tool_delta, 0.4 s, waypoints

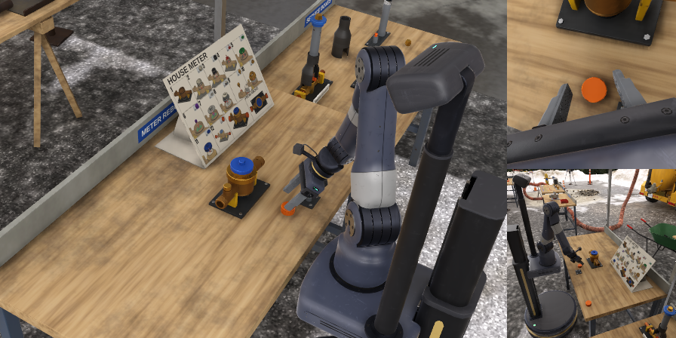R 176 1263 1385, -57 82 0, -1 -1 100, 60. Base. Camera 1314, 4 64 76, 100 -6 0

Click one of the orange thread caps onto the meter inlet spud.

R479498527500500500500 B500500500
